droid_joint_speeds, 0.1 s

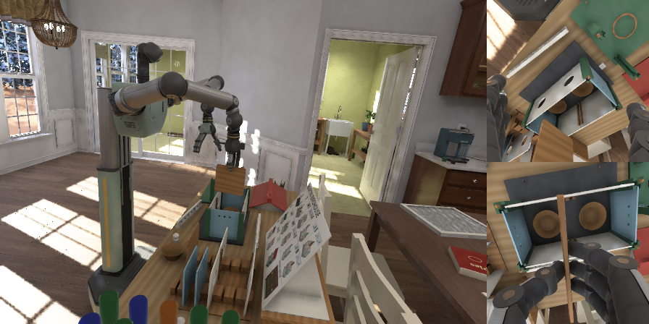R joints 112 32 -117 89 -70 22 62, 590 -188 331, 0 10 -99, 9 99 10, 0, tips 0 -10 145, 23 7 147, 0 7 146, -23 7 146. L joints 114 22 -102 124 -69 9 54, 425 19 359, 11 -13 -99, 75 66 -1, 126, tips 0 76 145, 23 -74 147, 0 -74 147, -23 -74 147. Torso joints 797. Base. Camera 752 -1429 709, -8 96 -27, 99 11 9

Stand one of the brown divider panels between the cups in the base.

[-0.18, -0.27, 0.05, -0.16, 0.12, -0.06, -0.09, 1.00, 0.000, 0.000, 0.000, 0.000, 0.000, 0.000, 0.000, 0.000, 0.000, 0.000, 0.000, 0.000, 0.00, 0.00, 0.00, 0.00, 0.00, 0.00, 0.00, 0.00, 0.000, 0.000, 0.000, 0.000, 0.000, 0.000, 0.000, 0.000, 0.000, 0.000, 0.000, 0.000, 0.000, 0.000, 0.000, 0.00]
